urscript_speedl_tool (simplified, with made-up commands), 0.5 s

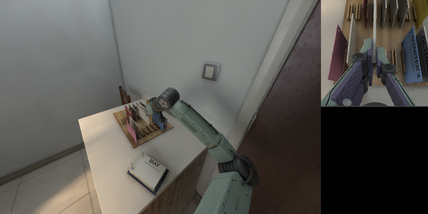R -77 348 539, -45 66 61, 81 0 59, 3. Base. Camera 552, 0 50 86, 100 0 0

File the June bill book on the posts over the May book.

speedl(in_tool([0.031, 0.000, -0.028, 0.00, 0.00, 0.00]), a=5)
rq_move(255)
set_base([0.000, 0.000, 0.000])
